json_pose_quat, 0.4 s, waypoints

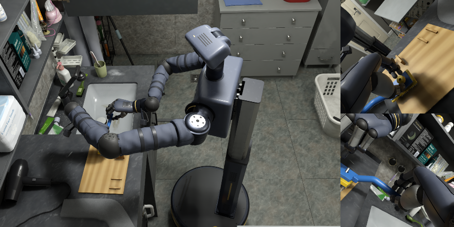R 519 116 1098, 63 15 -77, 73 23 64, 9, tips 16 34 125, 22 59 125, 5 57 124, -12 55 121, -28 56 109. L 494 275 1091, 0 0 -100, 100 0 0, 19, tips 15 -29 124, 24 -64 125, 5 -63 125, -10 -43 56, -22 -42 51. Base. Camera -105 980 2323, 22 -60 -77, -95 -30 -3
{"right": {"position": [0.519, 0.116, 1.098], "rotation": [0.220, 0.564, 0.751, 0.262], "gripper": 0.009, "thumb": [0.016, 0.034, 0.125], "index": [0.022, 0.059, 0.125], "middle": [0.005, 0.057, 0.124], "ring": [-0.012, 0.055, 0.121], "little": [-0.028, 0.056, 0.109]}, "left": {"position": [0.494, 0.275, 1.091], "rotation": [0.001, 0.707, 0.708, 0.002], "gripper": 0.019, "thumb": [0.015, -0.029, 0.124], "index": [0.024, -0.064, 0.125], "middle": [0.005, -0.063, 0.125], "ring": [-0.010, -0.043, 0.056], "little": [-0.022, -0.042, 0.051]}, "base": [0.000, 0.000, 0.000]}

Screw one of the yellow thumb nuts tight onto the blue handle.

{"right": {"position": [0.518, 0.116, 1.098], "gripper": 0.000, "thumb": [0.016, 0.051, 0.119], "index": [0.021, 0.050, 0.122], "middle": [0.005, 0.051, 0.121], "ring": [-0.013, 0.054, 0.121], "little": [-0.027, 0.056, 0.109]}, "left": {"position": [0.493, 0.276, 1.093], "rotation": [0.001, 0.295, 0.955, 0.000], "gripper": 0.021, "thumb": [0.015, -0.028, 0.124], "index": [0.024, -0.065, 0.125], "middle": [0.005, -0.065, 0.125], "ring": [-0.010, -0.041, 0.059], "little": [-0.022, -0.040, 0.055]}}
